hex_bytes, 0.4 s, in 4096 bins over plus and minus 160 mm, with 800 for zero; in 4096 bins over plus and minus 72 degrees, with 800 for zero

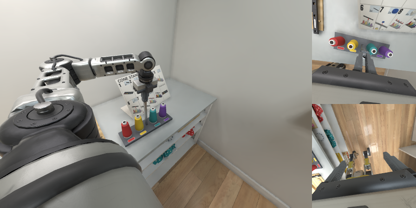R 352 161 16, 0 100 0, 65 0 -76, 110. L -60 326 466, -11 98 15, 81 0 59, 9. Base. Head 49 38. Camera 553, 0 61 79, 100 0 0

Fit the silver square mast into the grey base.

800800800800800800000816806797800800800FFF800800800800800
